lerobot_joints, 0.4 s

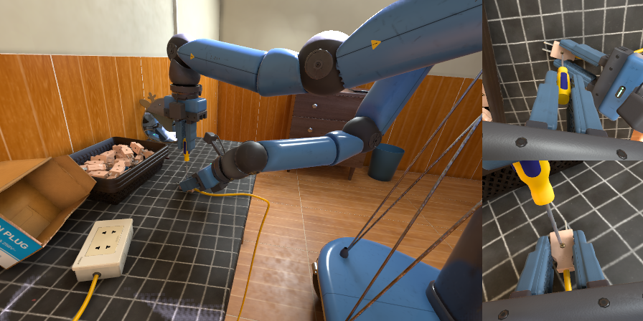R joints -29 19 70 -47 -56 -117, 664 -45 540, 78 -27 -57, -32 -95 1, 25. L joints -24 58 40 0 -97 103, 670 -47 656, 0 0 -100, -98 20 0, 15. Torso joints 375. Camera 450 513 879, 12 -91 -40, -99 -16 7
{"right_j1.pos": -29.3, "right_j2.pos": 19.2, "right_j3.pos": 70.1, "right_j4.pos": -47.2, "right_j5.pos": -56.4, "right_j6.pos": -117.0, "right_grip.pos": 27, "left_j1.pos": -24.0, "left_j2.pos": 57.6, "left_j3.pos": 39.7, "left_j4.pos": 0.0, "left_j5.pos": -97.2, "left_j6.pos": 102.7, "left_grip.pos": 16, "t1.pos": 375.1}

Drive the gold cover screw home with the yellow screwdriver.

{"right_j1.pos": -29.2, "right_j2.pos": 19.3, "right_j3.pos": 69.9, "right_j4.pos": -47.1, "right_j5.pos": -56.3, "right_j6.pos": -117.0, "right_grip.pos": 0, "left_j1.pos": -24.0, "left_j2.pos": 57.8, "left_j3.pos": 38.7, "left_j4.pos": -0.1, "left_j5.pos": -96.4, "left_j6.pos": 120.3, "left_grip.pos": 0, "t1.pos": 375.0}
